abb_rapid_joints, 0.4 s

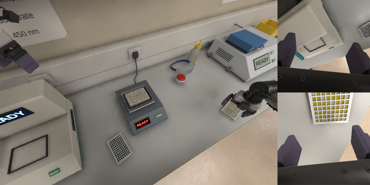R joints 92 51 -106 73 -84 76 -130, 605 -422 83, 0 0 -100, -49 -87 0, 94. L joints 0 116 16 108 120 -96 23, 378 463 380, 0 0 -100, 0 -100 0, 94. Torso joints 354. Base. Camera 228 19 610, 53 15 -84, 27 -96 0
T_ROB_R: MoveAbsJ [91.9,51.0,-106.5,72.8,-84.3,76.2,-130.0], vmax, fine, tool0;
T_ROB_R: g_MoveTo 93.9;
T_ROB_L: MoveAbsJ [-0.3,116.4,16.3,107.9,120.1,-95.5,23.4], vmax, fine, tool0;
T_ROB_L: g_MoveTo 94.0;
Set_torso [353.9];
Set_base [0.0,0.0,0.0];

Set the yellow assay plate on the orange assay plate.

T_ROB_R: MoveAbsJ [90.7,50.8,-107.6,68.8,-83.2,74.4,-134.8], vmax, fine, tool0;
T_ROB_L: MoveAbsJ [-0.3,116.6,16.4,107.7,120.3,-95.7,23.3], vmax, fine, tool0;
Set_torso [351.6];
Set_base [-0.1,0.1,0.0];
